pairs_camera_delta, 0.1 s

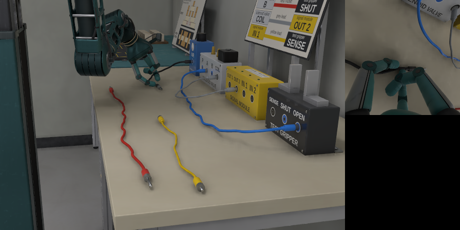R -53 -123 1437, 53 83 14, -9 22 -97, 23, tips 0 -17 145, -19 -11 99, -17 10 152. Base. Camera 1145, 1 -96 -29

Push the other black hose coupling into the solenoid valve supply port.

position x=+4 y=+2 z=-2 rotation rx=-6.1 ry=+4.0 rz=+2.2 grip=+1 thumb thumb_x=+0 thumb_y=-1 thumb_z=+1 index index_x=+0 index_y=+0 index_z=+0 middle middle_x=+0 middle_y=+0 middle_z=+0 | base forward=+0 left=+0 turn_left=+0.0
